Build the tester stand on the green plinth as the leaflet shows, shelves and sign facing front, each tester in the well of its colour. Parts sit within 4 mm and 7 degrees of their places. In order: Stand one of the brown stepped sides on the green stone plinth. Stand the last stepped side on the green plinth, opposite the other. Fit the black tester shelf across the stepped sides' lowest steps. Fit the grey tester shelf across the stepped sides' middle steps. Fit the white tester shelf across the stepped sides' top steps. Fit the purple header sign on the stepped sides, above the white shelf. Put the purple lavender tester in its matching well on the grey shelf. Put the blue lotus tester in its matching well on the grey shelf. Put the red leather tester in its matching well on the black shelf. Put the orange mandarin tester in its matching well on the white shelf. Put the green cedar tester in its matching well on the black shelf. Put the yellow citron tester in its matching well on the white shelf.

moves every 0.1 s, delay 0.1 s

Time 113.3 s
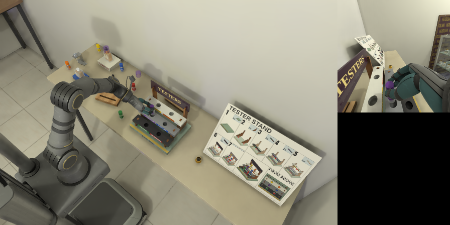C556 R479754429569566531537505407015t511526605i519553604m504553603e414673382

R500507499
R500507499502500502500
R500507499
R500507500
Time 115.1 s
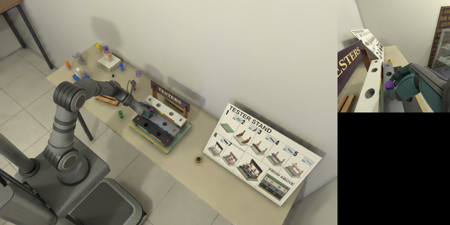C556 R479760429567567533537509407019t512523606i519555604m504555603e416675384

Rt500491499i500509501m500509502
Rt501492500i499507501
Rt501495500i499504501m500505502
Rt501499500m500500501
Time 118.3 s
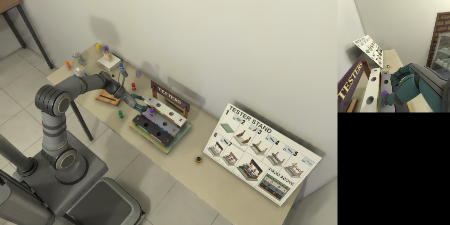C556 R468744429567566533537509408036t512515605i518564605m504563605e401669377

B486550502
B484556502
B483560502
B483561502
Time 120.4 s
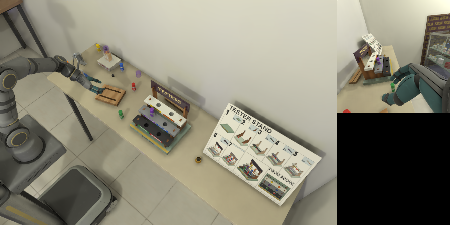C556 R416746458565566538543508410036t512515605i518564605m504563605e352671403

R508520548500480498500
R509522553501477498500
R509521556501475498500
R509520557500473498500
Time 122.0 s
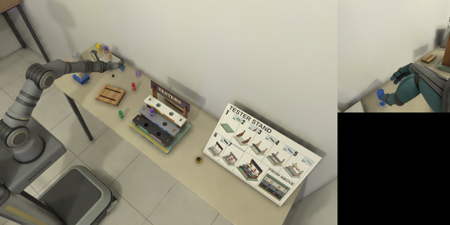C556 R426770518512564576599500484036t512515605i518564605m504563605e369696426

R501500500500499500500
hold
hold
R500499499
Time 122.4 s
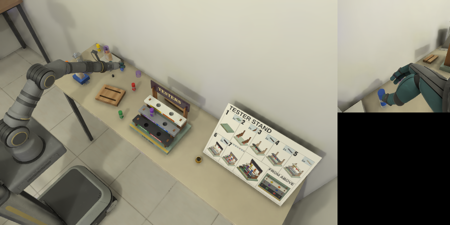C556 R426770519511564576599500485036t512515605i518564605m504563605e369697426

hold
hold
hold
R501506504
R502512509
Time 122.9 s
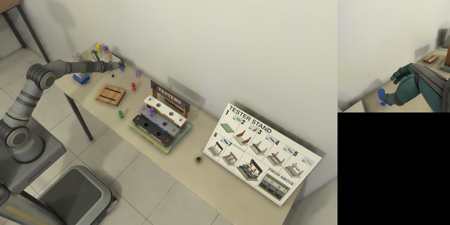C556 R426770518511564576599500485036t512515605i518564605m504563605e369697427

R503519514
R504521516
R503521516
R503519514
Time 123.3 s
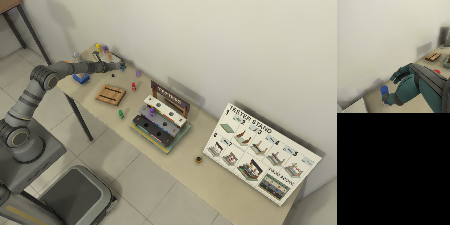C556 R427776523511565576599500485036t512515605i518564605m504563605e370705431

R502513509
hold
hold
hold
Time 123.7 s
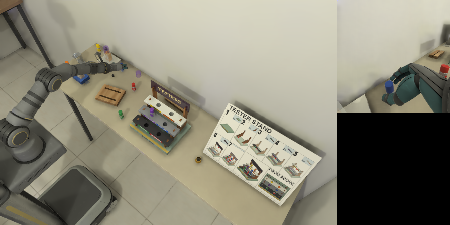C556 R427780526511564576599500485036t512515605i518564605m504563605e371709432

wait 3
Rt501508500i501497501m499497501
Rt500509500i501493499m499493498
Rt501509500i501493499
Rt501509500i500493499m500493498
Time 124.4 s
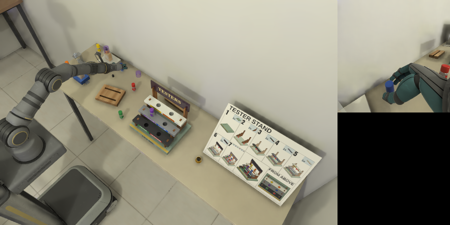C556 R427780526511564576599500485025t513521605i519559605m503559605e371709432

Rt501509499i500494499m501494499
Rt501510499i500494499m501495499
Rt501511497i500493498m500494498
Rt500511497m500494497
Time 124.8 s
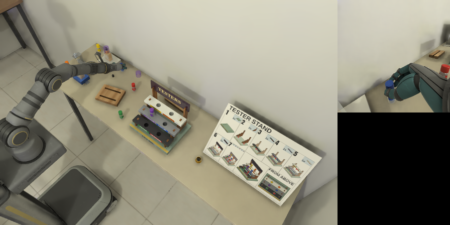C556 R427780526511564576599500485015t514527605i519555605m503554603e371709432

Rt499512497i499493498
hold
Rt499512497
hold
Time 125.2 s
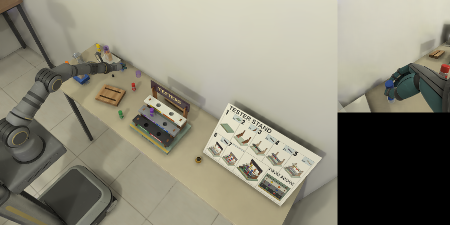C556 R427780526511564576599500485015t513527605i519555605m503553603e371709432

hold
R500494500
R500488500
R501481500
R502476498501501500500
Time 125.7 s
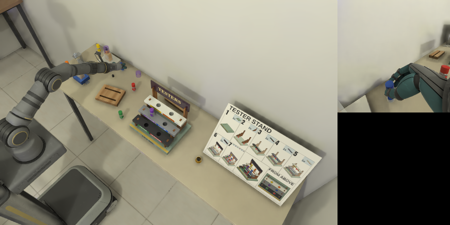C556 R427778526511565576599500485015t512526605i519554605m503553603e370707432

R505474493501502500500
R509473486501503499500
R516470474502504499500
R522466463502505499500
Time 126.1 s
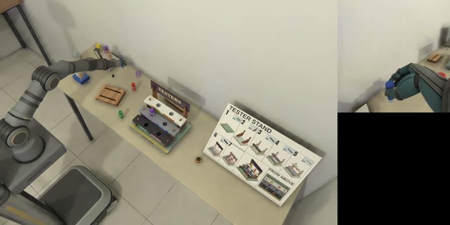C556 R430768523514563576598500482015t512526605i519554605m503553603e370700428

R527462452503506498500
R529460445503506498500
R530460441504506498500
R530461439504507498500
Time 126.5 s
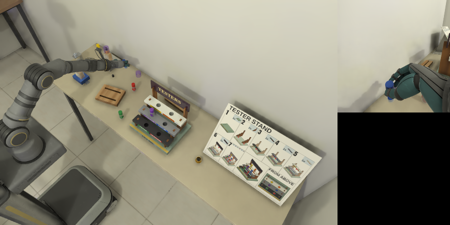C556 R438757508520560577597498476015t512526605i519554605m503553603e370687418

R530464437503507499500
R530466436503507499500
R530468435502507500500
R530471434502507500500
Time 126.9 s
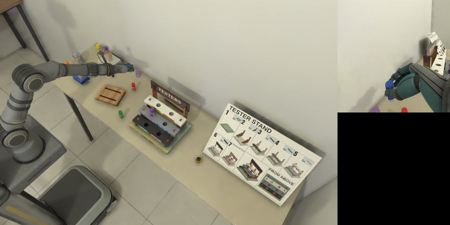C556 R448745487527557578595498469015t512526605i519554605m503553603e368678405

R531474433501507501500
R533477432501508501500
R534481432500508501500
R535486433500508502500
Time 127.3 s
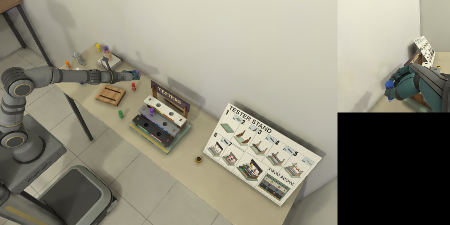C556 R459736464533556576592499461015t512526605i519554605m503553603e365673396

R537492433499508503500
R539497434499509503500
R541504435498509503500
R543511437497509503500
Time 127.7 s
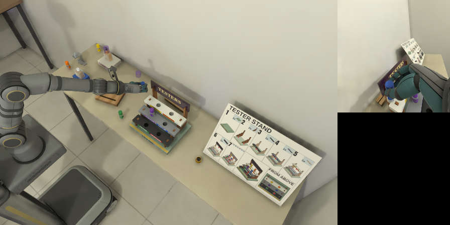C556 R472733442539557572588502452015t512526605i519554605m503553603e368673390

R544521441497509504500
R544528447497509504500
R539535457497508503500
R533538466497508502500
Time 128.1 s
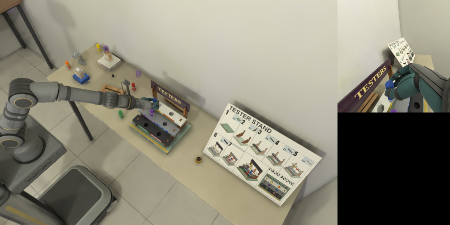C556 R487740422543562566582504443015t512526605i519554605m503553603e378679388

R522536478498506501500
R513530488499504501500
R506519495
R502509498500501500500
